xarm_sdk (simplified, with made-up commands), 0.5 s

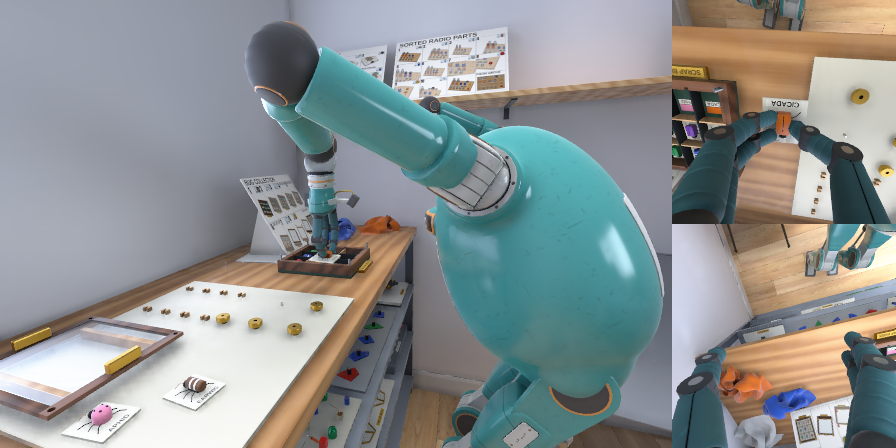R 291 -358 245, 0 0 -100, 0 100 0, 126, tips 0 -75 146, 12 74 147, -12 74 147. L 374 192 106, 4 -9 -99, -20 97 -10, 11, tips 0 14 146, 12 -15 147, -12 -15 147. Base. Camera -43 822 299, 51 -84 -17, -86 -52 -3
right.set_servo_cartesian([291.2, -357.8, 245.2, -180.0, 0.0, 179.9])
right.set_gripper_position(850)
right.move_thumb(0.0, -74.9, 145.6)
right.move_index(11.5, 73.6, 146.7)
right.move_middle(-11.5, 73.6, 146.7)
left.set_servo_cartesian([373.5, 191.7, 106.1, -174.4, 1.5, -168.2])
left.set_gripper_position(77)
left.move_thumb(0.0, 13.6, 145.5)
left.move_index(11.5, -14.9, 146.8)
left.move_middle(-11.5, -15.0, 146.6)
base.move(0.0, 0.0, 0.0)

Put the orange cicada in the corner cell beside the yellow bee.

right.set_servo_cartesian([291.1, -358.3, 245.4, -180.1, 0.0, 179.9])
left.set_servo_cartesian([403.3, 97.6, 104.8, -173.4, 2.8, -167.9])
left.set_gripper_position(0)
left.move_thumb(0.0, 4.4, 141.9)
left.move_index(11.5, -7.6, 144.6)
left.move_middle(-11.5, -8.2, 143.7)
base.move(-0.1, 0.0, 0.0)
